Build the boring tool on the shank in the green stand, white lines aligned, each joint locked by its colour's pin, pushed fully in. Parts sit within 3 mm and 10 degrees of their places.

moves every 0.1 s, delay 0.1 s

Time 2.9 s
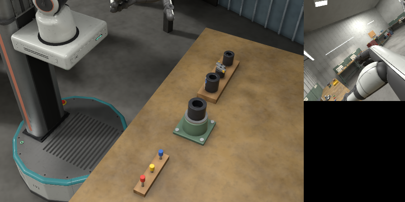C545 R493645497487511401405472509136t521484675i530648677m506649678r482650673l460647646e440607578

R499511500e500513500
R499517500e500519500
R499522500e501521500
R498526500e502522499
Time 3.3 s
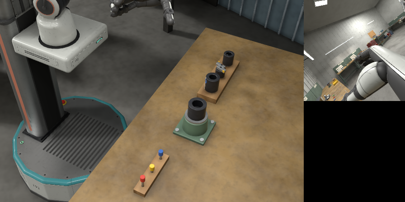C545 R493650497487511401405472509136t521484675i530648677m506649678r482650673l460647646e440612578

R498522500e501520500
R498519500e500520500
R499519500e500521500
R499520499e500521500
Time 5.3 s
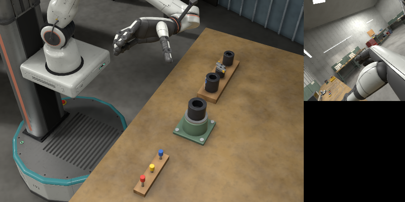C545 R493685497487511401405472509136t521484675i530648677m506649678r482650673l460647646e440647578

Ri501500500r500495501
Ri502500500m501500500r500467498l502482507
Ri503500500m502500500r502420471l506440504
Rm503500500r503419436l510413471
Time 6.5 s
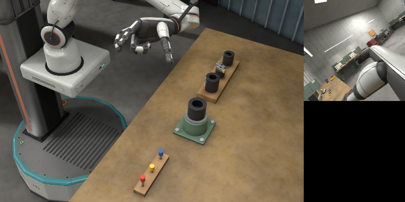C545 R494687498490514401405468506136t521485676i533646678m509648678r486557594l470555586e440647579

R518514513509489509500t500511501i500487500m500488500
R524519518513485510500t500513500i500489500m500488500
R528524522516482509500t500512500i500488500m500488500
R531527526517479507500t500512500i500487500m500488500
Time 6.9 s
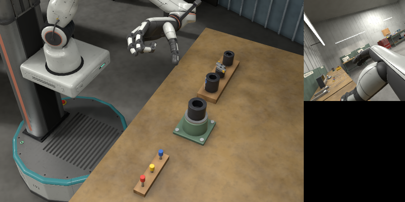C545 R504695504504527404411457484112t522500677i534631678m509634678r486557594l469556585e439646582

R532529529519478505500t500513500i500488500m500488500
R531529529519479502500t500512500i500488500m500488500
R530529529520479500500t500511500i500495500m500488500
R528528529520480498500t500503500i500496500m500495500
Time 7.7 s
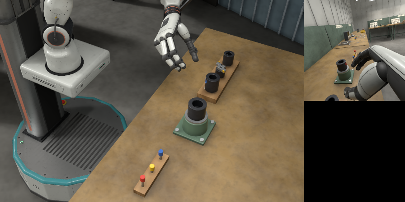C545 R532723531550567445439482423072t521519677i534612678m509613678r486557594l469556585e426641589

R514514519513490496500i500501500r500500501
R509509513509493497500r500500501
R505505507506496498500
hold
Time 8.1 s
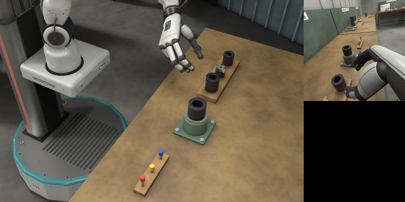C545 R539729540560572464449499414070t521521677i534612678m509612678r486557594l470556585e422640589

R499499499501499500500
hold
hold
hold
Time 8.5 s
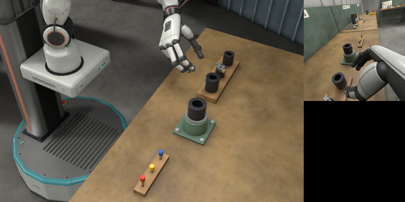C545 R539729540560572465450500414070t521521677i534612678m509612678r486557594l470556585e422640588

hold
R498499499
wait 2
R502502497
R505505495
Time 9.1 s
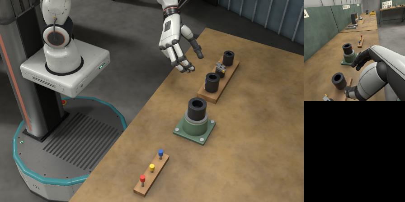C545 R539730540560572465450500414070t521521677i534612678m509612678r486557594l470556585e422640588

R510511492
R514515489
R517517488
R518516488
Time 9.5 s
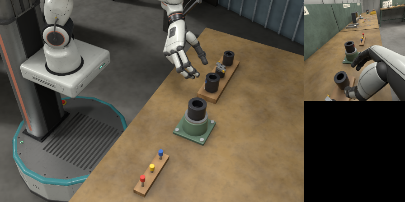C545 R546736536560572465450500414070t521521677i534612678m509612678r486557594l470556585e431642588

R517514488500500500500
R516511489
R513507491
R510504492t500503500i500497500m500497500
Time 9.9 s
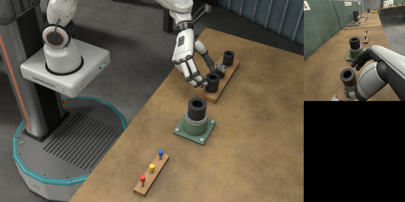C545 R553742531559572465449500414070t521521677i534612678m509612678r486557594l470556585e439646586

R506502495t500509500i500492500m500492500
R504500497t500512500i500488500m500488500
Rt500511500i500488500m500488500
R499499500t500499500i500488500m500488500
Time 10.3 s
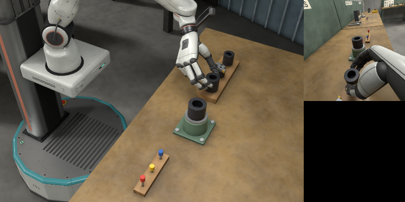C545 R556743530560572465450500414049t521530677i534600678m509600678r486557594l470556585e441647586

Rt501504499i500500499m500499499r500500499l500500499
Rt501519496i499496498m500495497r500501496l500500497
Rt503533492i498491497m500491495r500500496l501500496
Rt503533491i498487497m500487495r500500496l501501496
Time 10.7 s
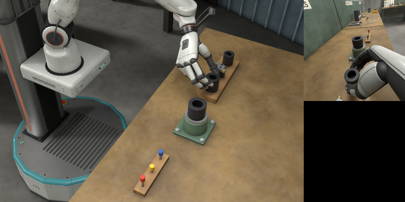C545 R556743530560572465450500414046t522532676i534599677m509600677r486557590l470556582e441647586

Rt502533491i498484497m499484495r500500496l501501496
Rr500500496l501501497
Rr500501496l500501497
Ri498484496r500501496l500501497
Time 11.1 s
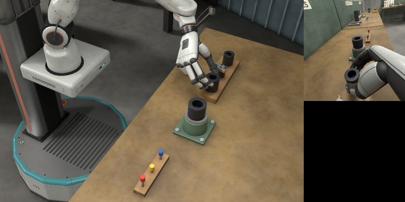C545 R556743530560572465450500414045t522532676i534599678m508599678r486557586l470557578e441647586

hold
R498497499r499501496l500501497
R498494499
R498488498
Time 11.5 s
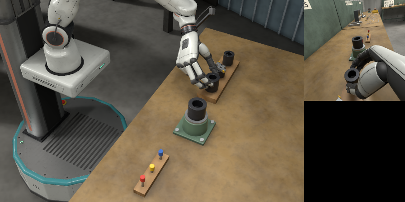C545 R555742530559572465450500414045t521532676i533598678m508599678r486559581l469559574e441647586

R498480497500501500500r500502498l500501498
R497470492499503499500
R494464486499505499500
R492460477498509499500
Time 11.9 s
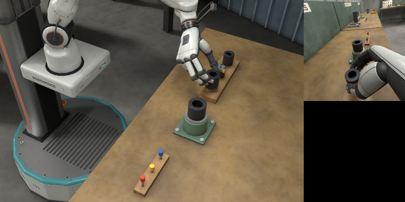C545 R555733526558572463446500416045t519532676i533598678m507599678r486560579l469560572e438646585

R491460471498511499500
R489458468498513499500t507533491m501484494r499501500
R486458463499515498500
R485462463499515498500
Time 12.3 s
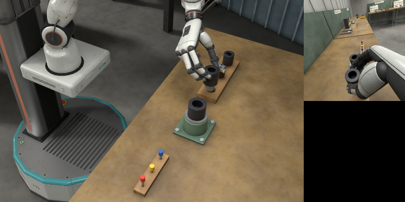C545 R551719514552571453433499426045t519532676i534598678m508599678r486561579l469560572e438646583

R484466462499515498500
R483470463499514498500
R482476464500514499500
R483485467500512500500
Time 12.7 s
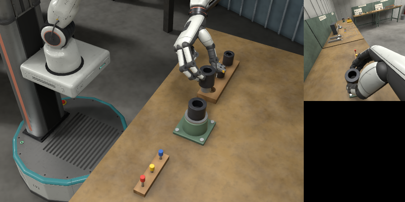C545 R542705494540571442417501445045t519532676i534598678m508599678r485561579l469560572e442648577

R485494473500510501500
R488500480500508501500
R492503487500505501500
R495502494
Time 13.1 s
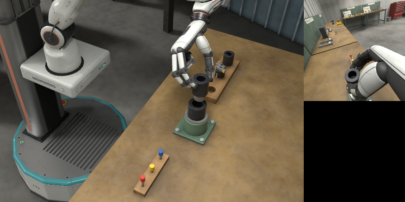C545 R537706484531573439411500455045t519532676i534598678m508599678r485561579l469560572e447651573

R497501498499501500500t507533491
hold
hold
R498496501
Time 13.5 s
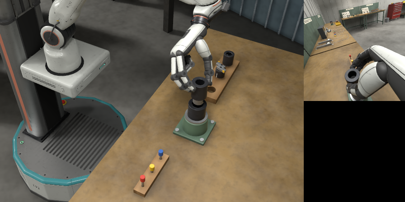C545 R537707484531572438411500455045t520532676i534598678m508599678r485561579l469560572e447652573

hold
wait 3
R498496502
hold
Rt508534491
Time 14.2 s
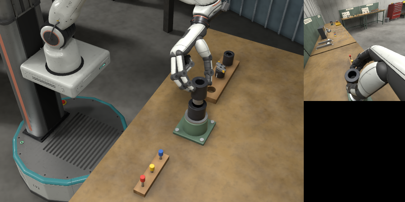C545 R537707484531572438411500455045t520532676i534598678m508599678r485561579l469560572e447652573

hold
hold
R499498500
R500500499501501501500
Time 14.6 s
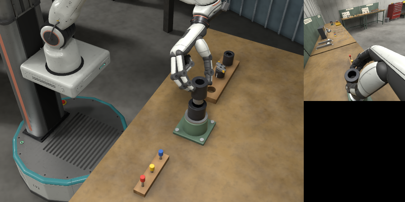C545 R537707484531572438411500455045t522532677i534598678m508599678r485561579l469560572e447652573

R500504499
R499507500500500501500
R498511501
R498512501t505533491
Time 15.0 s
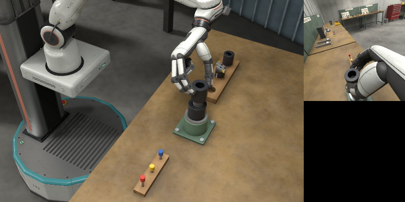C545 R537711483529573438410498456045t523533677i534599678m508599678r485561579l469560572e449653572

R500514501
R500510501
R499504501
R498501501
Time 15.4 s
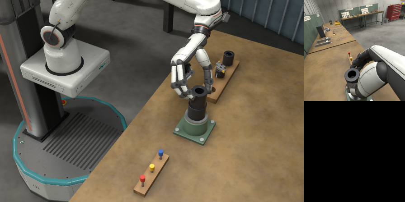C545 R537717483529573438410498456045t521533677i534598678m508599678r485561579l469560572e450654572

R498500500
hold
R499499500
hold
R499501499t504525494i498488497m500488496
Rt501509499i499496499m500496499
R499500499t500499500i500501500m500501500
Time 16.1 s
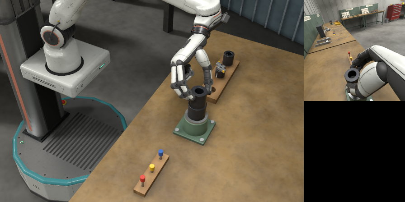C545 R537717483529573438410498456047t521531677i534599678m508599678r485561579l469560572e450654572

Rt500499500i500501500m500501500
Rt501499500i500502500m500502500
Rt501498500i500502500m500502500
Rt501496500i500505500m500504500r500499502l500499502
Ri500504500
Rt500499500r500497508l501497507
Rr500498506l502496506
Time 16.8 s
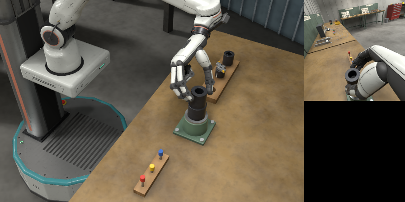C545 R537717483529573438410498456057t522527677i534605678m508605678r485560581l468559574e450654572

Rl501498507
Rr500500503l501500505
Rt500501500r500500503
Rr500500503l501500503
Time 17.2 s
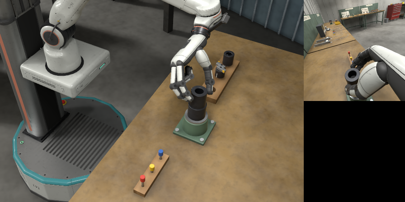C545 R537717483529573438410498456057t522527677i534605678m508605678r486558589l469556582e450654572

Rr500500503
R498499501r500500503
R497499503
R496498507t500495500i500506500m500505500r500499502
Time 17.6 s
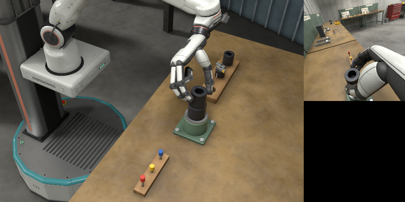C545 R537718484529573438410498456056t522528677i534605678m508605678r486558592l470555585e450654572

R494497511t500493500i500507500m500507500
R494497518501501500500
R495498526
R498500535501502500500t500505500i500495500m500495500
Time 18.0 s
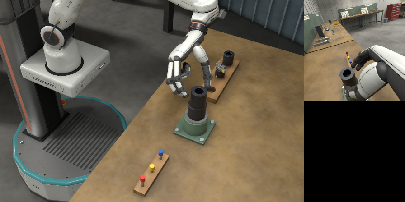C545 R535717492529574439410499456069t522521677i534612678m509612678r486557594l470556585e447651575

R502502542502502499500i500495500
R508505546i500495500m500495500
R515508549502500500500t500504499i500499500m500499499r500500499
R520510552502499500500t500511499i499496500m500496499r500501497l500500497
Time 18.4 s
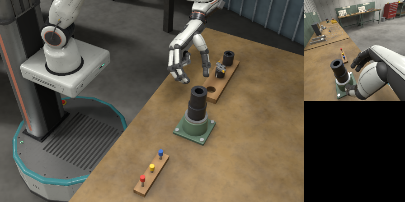C545 R537718509528574439409500458059t522527677i534606678m508606678r486557594l470556585e447651579

R523511552502497500500t500502500i500499500m500498500r500501500l501500500
R524510550501496499500t499497500m501500500r500500501l500500501
R525510551500495499500
R523509550500494499500m500501500
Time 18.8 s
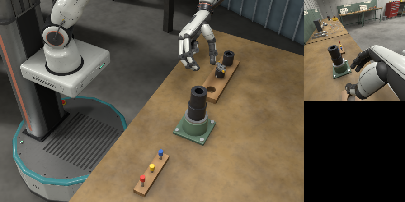C545 R548723532531575441411501454054t521529676i534605678m509605677r486557593l470555585e454655587

R522509550500494499500
R520510550500494499500l501500500
R519512550500494499500
R518513550499494499500
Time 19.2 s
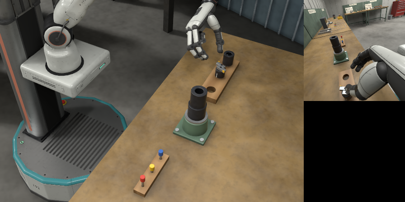C545 R559729557537574444416501446056t521528676i534605678m509605677r486557594l470556585e461662598

R518514550499493499500
R515513543499494499500
R511512534499495499500
R509510525499495500500
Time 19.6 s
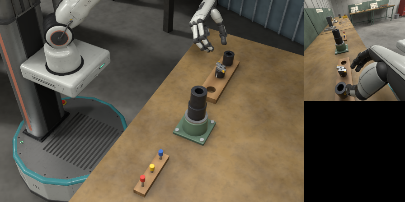C545 R565735577541572445420500440056t521528676i534605678m509605677r486557594l470556585e466669606

R506506516500496500500
R503503509
hold
R499499500500499500500
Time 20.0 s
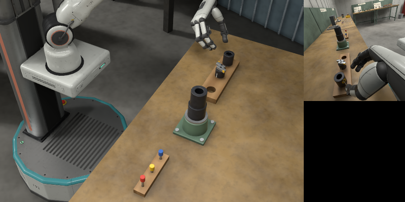C545 R568737582543572446422500438056t521528676i534605678m509605677r486557594l470556585e467672609

hold
hold
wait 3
R499498499
hold
